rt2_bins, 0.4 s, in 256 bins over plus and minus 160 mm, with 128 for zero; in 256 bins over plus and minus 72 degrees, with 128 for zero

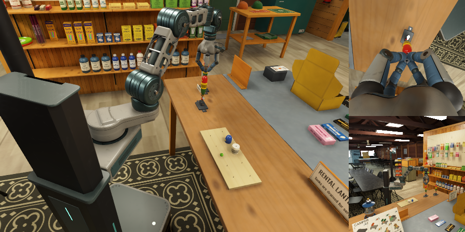R 607 -270 1030, 0 0 -100, -16 99 0, 9, tips 0 -14 157, 14 0 157, 0 15 157, -14 0 157. Base. Camera -453 -452 1505, 76 25 -60, 33 -94 2

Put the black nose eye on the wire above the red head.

0 128 127 121 128 128 128 255 128 128 128 128 128 128 128 128 128 128 128 128 128 128 128
